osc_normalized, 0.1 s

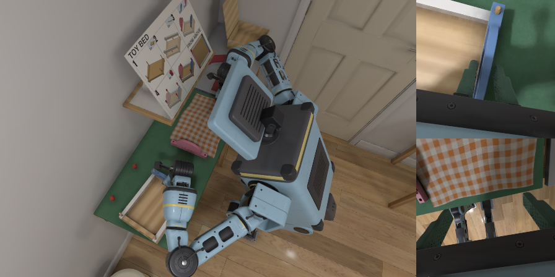R 398 -169 966, 0 0 -100, 0 -100 0, 110. L 468 250 871, 34 -4 -94, -13 -99 0, 26. Base. Camera 206 596 1965, 15 -48 -86, -91 -40 6

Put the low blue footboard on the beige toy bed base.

[0.000, 0.000, 0.000, 0.000, 0.000, 0.000, -1.00, 0.000, 0.000, 0.000, 0.000, 0.000, 0.000, 0.41, 0.000, 0.000, 0.000]
